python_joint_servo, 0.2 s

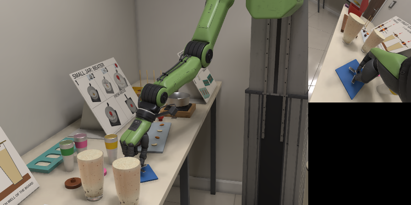R joints 29 7 48 -40 10, 633 -238 39, 0 0 -100, 98 -19 0, 8, tips 14 30 124, 15 61 125, 7 44 65, -10 41 57. Torso joints 905. Base. Camera 1376 332 510, -80 -53 -28, -54 84 -5
arm.servo_j([0.501, 0.115, 0.841, -0.707, 0.170])
arm.gripper.move(0.008)
arm.move_thumb(0.014, 0.030, 0.124)
arm.move_index(0.015, 0.061, 0.125)
arm.move_middle(0.007, 0.044, 0.065)
arm.move_ring(-0.010, 0.041, 0.057)
torso.move(0.905)
base.move(0.000, 0.000, 0.000)

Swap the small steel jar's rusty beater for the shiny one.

arm.servo_j([0.425, 0.125, 1.060, -0.851, 0.195])
arm.gripper.move(0.000)
arm.move_thumb(0.016, 0.045, 0.120)
arm.move_index(0.017, 0.047, 0.120)
arm.move_middle(0.007, 0.044, 0.063)
arm.move_ring(-0.010, 0.042, 0.057)
